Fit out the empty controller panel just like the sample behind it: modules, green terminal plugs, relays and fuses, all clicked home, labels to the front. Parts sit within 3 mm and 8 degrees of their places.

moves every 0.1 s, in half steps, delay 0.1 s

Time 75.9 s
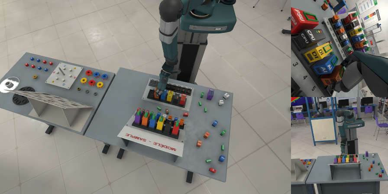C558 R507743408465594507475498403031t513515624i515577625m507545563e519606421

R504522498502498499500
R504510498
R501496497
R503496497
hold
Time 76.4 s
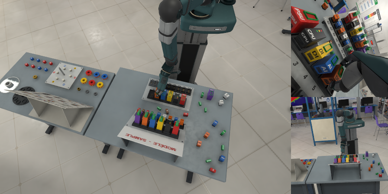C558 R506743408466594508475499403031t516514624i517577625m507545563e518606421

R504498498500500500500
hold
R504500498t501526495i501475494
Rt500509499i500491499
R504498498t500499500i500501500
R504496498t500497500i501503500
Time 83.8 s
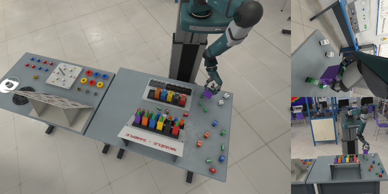C558 R589733400467587464573500432031t514514624i516577625m507544564e593605406

R381452484503544497500
R372462494501546497500
R367468503501546497500
R366474510501546497500
R365478517501546497500
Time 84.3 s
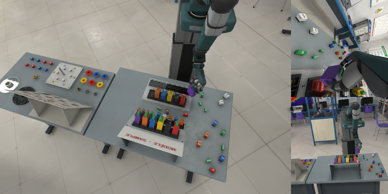C558 R558722398459589481541499409031t514514624i516577626m507545563e565590409

R363480523501546497500
R363484527501546497500
R365490531501546497500
R364498533501544497500
R365510537501544497500
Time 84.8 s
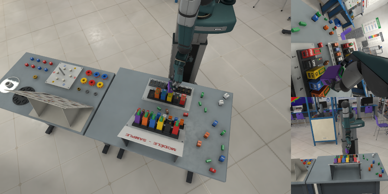C558 R524719405458591500500500400031t514514624i516577626m507545563e538582420

R372526536500540496500
R396550532499532498500
R424568521499522498500t504523496m500501500
R455572512500512500500
R477562504
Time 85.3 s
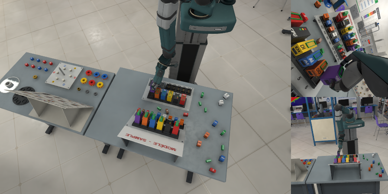C558 R498730412463592511472500404032t515514624i516577626m507545563e518590429

R491548500
R497532499500500500500
R497518499
R497510499
hold
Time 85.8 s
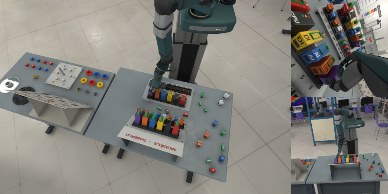C558 R496740412463592511471500404032t516514624i516577626m507545563e514602427

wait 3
Rt501523496
hold
hold
R504500500499498503500
R506500499500494504500
R506502499
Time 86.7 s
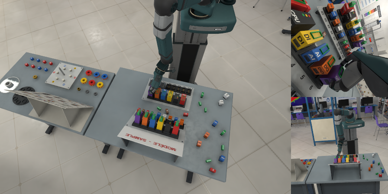C558 R496740412462592511472500404032t516514624i516577626m507545563e514603427

R502504499
R500506500
R500508500
hold
R500502500
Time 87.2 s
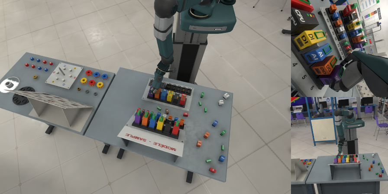C558 R497741411460591510474500404032t515514624i515577625m507545563e514604426

hold
hold
R500512500t502532493i503470492
R500522500t502534492i503468491
R500528500t503534491i504467490
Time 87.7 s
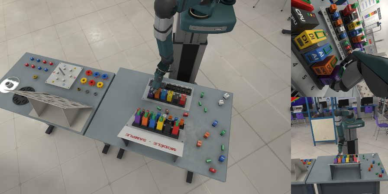C558 R497742411460591510474499404031t514515624i514577625m507545563e513606426

R502534499t505534491
R504532498
R502520499
R500506500
R499494498
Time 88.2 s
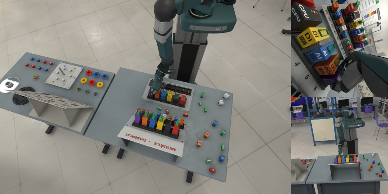C558 R497745412460591510473499404031t512515624i514577625m507545563e513608425

R499494498
R500496500500500500500
hold
hold
R500496500t501518497i502483497
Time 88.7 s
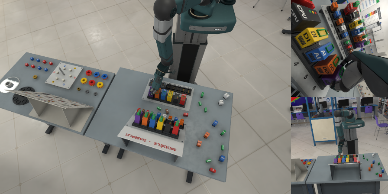C558 R497744412460591510473499404032t514514624i515577625m507545563e513607426

Rt500501500i500500501
R500494500t500498500i500502500
R500492500t500496500i500504500
R502484499t500492499i500508499m500499503
R508474499500498500500t501493500i500508500m500499506
R528468494498498496500t501497500i500504500
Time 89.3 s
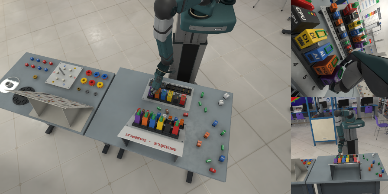C558 R497742411460591510473499404039t514509624i515582625m507545563e514605426

R550466488496498491500t501501500m500500506
R577472481495494489500t500502500m500500505
R590480475494490487500m500499505
R564492482
hold
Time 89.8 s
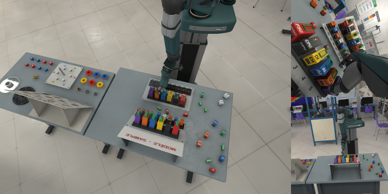C558 R512734408467594506478498403043t515507624i515586625m507544573e523597421

R504500498501500497500
Rt500501500
R502500499
hold
hold
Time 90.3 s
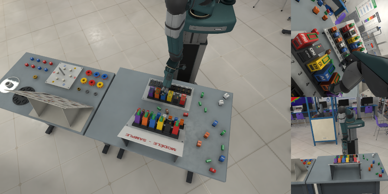C558 R515734407469595505479498402042t515508624i515586625m507543574e525597420

R549498487498492495500t500512500i500488500
R599496472497484488500t501508500i501492500m500500499
R626496467498478486500t500503500i500497500m499500500
R626500467498478486500t500502500i500496500
R623504466498478486500
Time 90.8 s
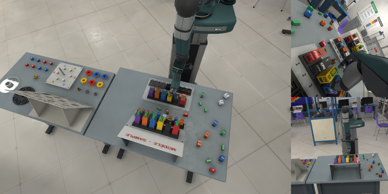C558 R535734402475597501490498401031t515515624i515579625m506543574e542596411

R625506465500476485500t500503500
R628512464501478484500t500504500i500495499
R625520465502480486500t501516498i501483497m501500498
R611532469502484486500t500504500i500495500m501500500
R592542476502490486500t500497501i500505501
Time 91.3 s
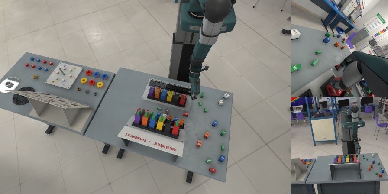C558 R563736394486599498508499400019t515522624i516569625m506543573e563598406

R563550484502494490500
R537552490501498493500t500496500
R517542494
R508530499
R504518500
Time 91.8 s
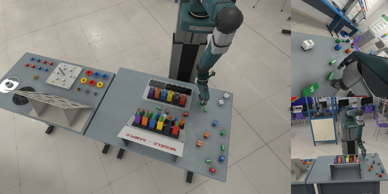C558 R578749390494600499512500401024t515520624i515574625m507543574e574609402

R502510499
hold
hold
hold
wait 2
R501506502t500505500i500495500
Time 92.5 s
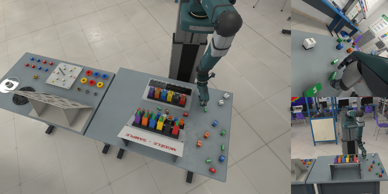C558 R578751390494600499512500401024t515519624i515574625m507543574e575612402

R502514504500498500500
R501516502i500495500
R500514500t500504500i500495500
R498510501500500500500i500495500
R498506501t500503500i500495500
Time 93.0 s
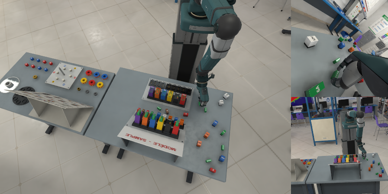C558 R578754390494600499513500401015t515525624i516567626m507543574e575615401

Rt500499500i500498499
R500502500t500504499i500495498m499500499
R500504500t500505499m500500497
R500504500499502498500
R498504501500512491500t501505499m500500497
R497504499501524484500m500500497
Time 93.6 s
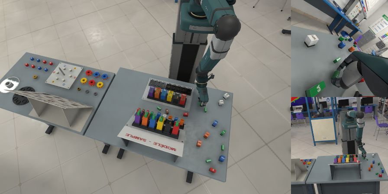C558 R578755390495600499511500401013t515525624i515564625m507543571e575616401

R496502500502528479500m500500497
R496502500500528480500m500500497
R496502500499524483500
R497500499499518487500
R498500501
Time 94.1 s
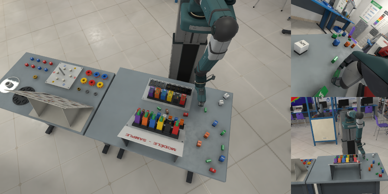C558 R578756390510600499490500401012t516526624i515564625m507543567e573617401

hold
hold
hold
R500488500t500509498i502491498m500501500
R500472500t501517496i503484496m500501499
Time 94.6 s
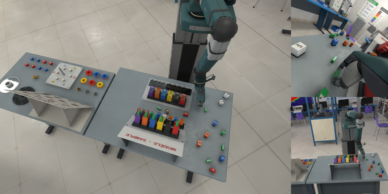C558 R578755390512599498486500401012t516527624i515564625m507544567e572617401

R500454500t501521494i503481494m500501498
R498438501m500500497
R486420502501502502500t502521493i503479492m500501497
R470412502501506502500
R441424505500512504500
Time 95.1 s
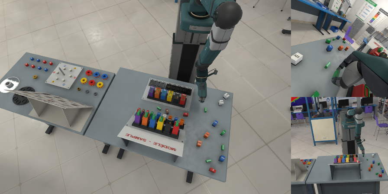C558 R576739390511599498485500401012t515527624i516564625m507545563e571603403

R413446507501516506500
R404472506503520507500
R408490505502518505500
R423504504502514505500
R439512506502510505500
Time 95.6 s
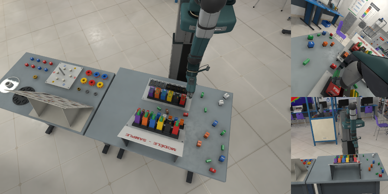C558 R555730392506600498470500405012t515527624i516564625m507545563e556590410

R460516503500506504500
R477516502499504503500
R489514500
R496508502
R498504501
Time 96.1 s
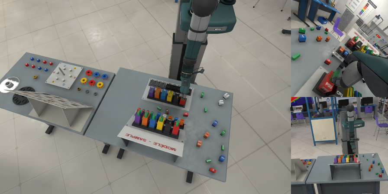C558 R548733392504600498466500406012t515527624i516564625m507545563e548593410

hold
hold
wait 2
R501502502497502499500
R501504502496502500500
R501506502496502500500
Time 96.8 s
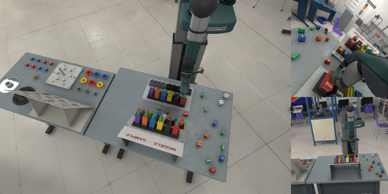C558 R548734392504600497465499406012t515527624i516564625m507545563e548594410

R500506500
R499506498
R500506500
R500510500
R500512500
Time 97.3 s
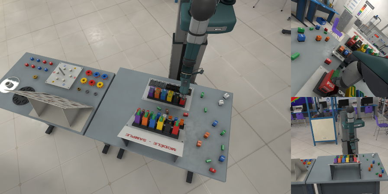C558 R548736392504600496465497406012t515527624i516564625m507545563e548597409

R500514500
R500518500
R500518500
R500514500
R500508500
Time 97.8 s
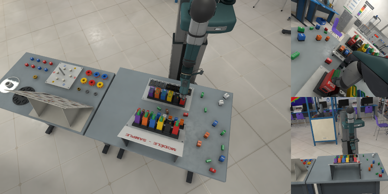C558 R548737392504600495465497407012t515527624i516563625m507545563e548599408

R500502500
R500502500
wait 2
R500502500t501511498i501489497
R500500500t500499500i500499500
Rt500498500i500502500
R501498502t500496500i500504500
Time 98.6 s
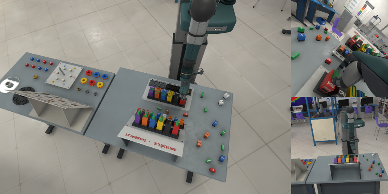C558 R548736392504600495465497406014t515526624i516564625m507545563e548598408

R506492499t500493500i500508500m500499503
R516486493499498498500t501495500i500509500m500499506
R533488485498496495500i500506500
R552492479499494492500m500500506
R572496470499490492500m500500505
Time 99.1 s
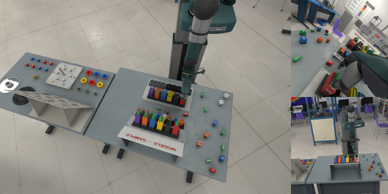C558 R551734391506600495466497406025t515519624i516574625m507544568e551596408

R586500463498486490500m500499504
R598510460500486489500m499499503
R601522461500486489500
R585538466500490489500m500500501
R567552474500494491500
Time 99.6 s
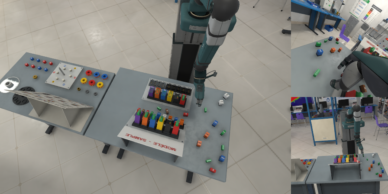C558 R576737381516599495478499403025t515519624i516575625m506543574e571599405

R544554485499496494500
R524550494
R510540498
R506528499
R503516501
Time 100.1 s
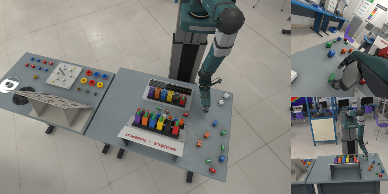C558 R584749378520598496480500402025t515519624i516575625m506543574e576610402

R502508499500500500500
hold
hold
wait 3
R498506501t500504500i500496500
R499512503
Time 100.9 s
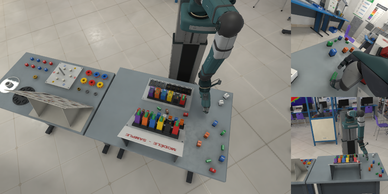C558 R584751378520598496480500402025t515519624i516575625m506543574e576612402

R499516503i499496500
R500516500t499503500i499496500
R501510497i500496500
R500506500t500503500i500495500
R500502500t500503500i500495500
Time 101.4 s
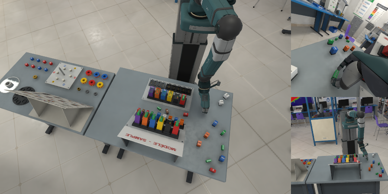C558 R584755378520598496480500402017t515524624i515569625m506543574e576616401

Rt500503500i500495500
R500502500t501500500i500498499
R500504500t501504499i501495498m500500498
R502504499501490508500m500500497
R504502498503478516500t500505499m500500497
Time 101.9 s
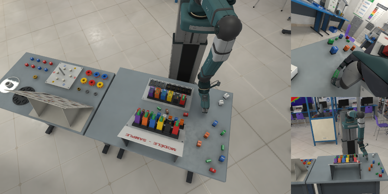C558 R584755378520598496480500402014t516525624i515565625m506543574e576617401

R504500498502472519500m500500497
R504500498500472520500m500500497
R503502501500472520500i500496500m500500497
R503502501500472520500
R504502500498472519500m500500498
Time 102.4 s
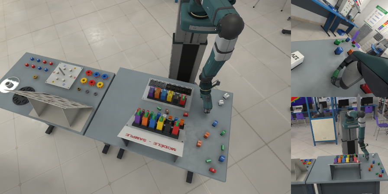C558 R585755378504600500503500400014t516525624i515565625m507544569e578615401

R504502500498472519500
R505502502498472519500
R505504502496472520500
R503504503494472520500
R503504503493472519500
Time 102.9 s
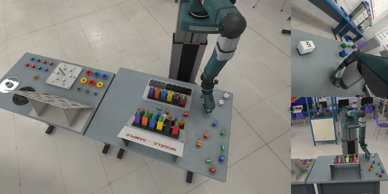C558 R585756378487599496529500404013t515525624i515565626m507544567e580615402

R503502503494478516500
R503502501496484511500
R500502500498492505500
hold
hold
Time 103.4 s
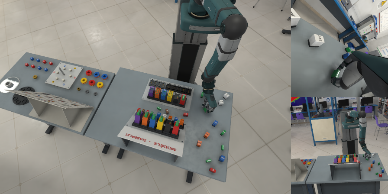C558 R585756378476596488545500411013t515525624i515565626m507544567e582616402

hold
R498488501t500510498i502491497
R497470503t501517496i503483495m500501499
R493452508500502500500t501521494i503480493m500501498
R487438515500504500500m500500497
